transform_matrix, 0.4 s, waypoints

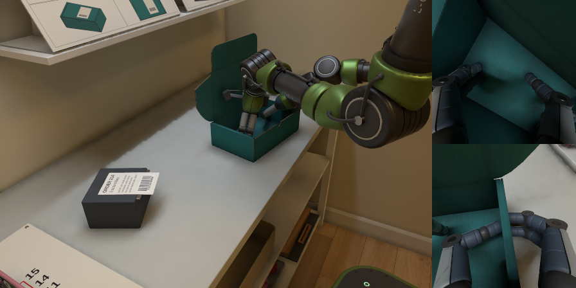R 557 -88 803, 71 -7 -70, -6 -100 4, 4, tips 0 -9 125, 12 12 129, -12 13 127. L 532 58 801, 14 11 -98, 52 -85 -2, 73, tips 0 45 145, 12 -44 147, -12 -45 146. Base. Camera -5 747 1289, 59 -62 -51, -74 -67 -4
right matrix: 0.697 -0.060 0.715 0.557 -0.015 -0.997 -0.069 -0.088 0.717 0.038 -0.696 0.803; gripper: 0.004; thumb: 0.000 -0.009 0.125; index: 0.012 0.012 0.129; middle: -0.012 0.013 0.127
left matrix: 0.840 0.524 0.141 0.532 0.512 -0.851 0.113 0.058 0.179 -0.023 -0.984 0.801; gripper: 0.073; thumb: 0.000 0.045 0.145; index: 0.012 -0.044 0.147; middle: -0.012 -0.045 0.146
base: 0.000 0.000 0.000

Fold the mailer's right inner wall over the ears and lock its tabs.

right matrix: 0.624 -0.052 0.780 0.554 -0.009 -0.998 -0.060 -0.086 0.781 0.030 -0.623 0.794; gripper: 0.000; thumb: 0.000 0.003 0.117; index: 0.012 -0.004 0.122; middle: -0.012 0.003 0.123
left matrix: 0.839 0.527 0.134 0.529 0.515 -0.849 0.116 0.059 0.175 -0.029 -0.984 0.790; gripper: 0.058; thumb: 0.000 0.039 0.146; middle: -0.012 -0.034 0.147
base: 0.000 0.000 -0.001
